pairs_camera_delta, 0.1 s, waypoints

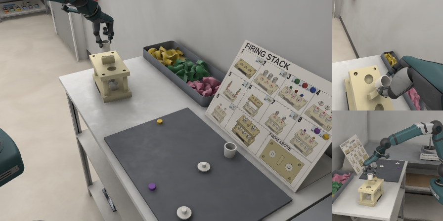R -234 -267 1208, 0 81 58, 57 -48 67, 19, tips 15 21 124, 15 67 125, 7 44 63. Base. Camera 688, 0 -81 -59

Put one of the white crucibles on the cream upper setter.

position x=-15 y=+9 z=+41 rotation rx=+0.5 ry=-1.9 rz=-1.3 grip=-14 thumb thumb_x=+0 thumb_y=+9 thumb_z=-1 index index_x=+1 index_y=-9 index_z=-2 middle middle_x=+0 middle_y=+0 middle_z=+0 | base forward=-1 left=+0 turn_left=+0.0
